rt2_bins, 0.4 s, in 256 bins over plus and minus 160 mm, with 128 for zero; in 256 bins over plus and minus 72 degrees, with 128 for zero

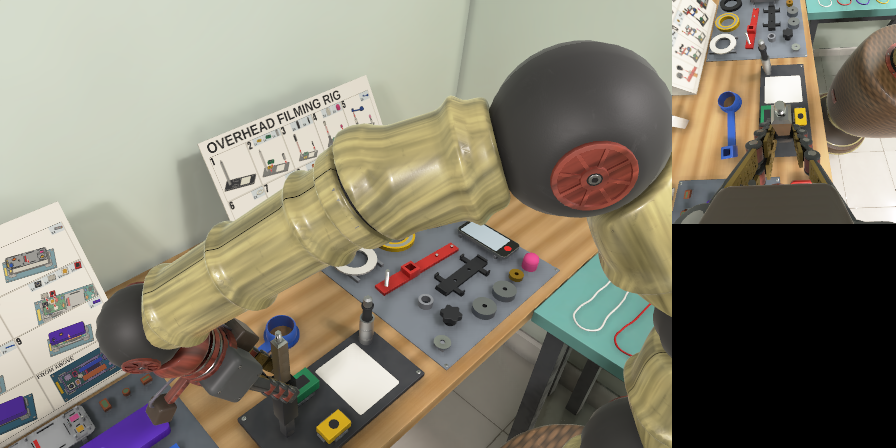R 418 195 137, 0 -53 -85, -100 0 0, 25. Base. Camera 32 440 795, 57 -52 -64, -67 -74 0

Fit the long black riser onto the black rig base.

0 128 128 97 128 128 128 225 128 128 128
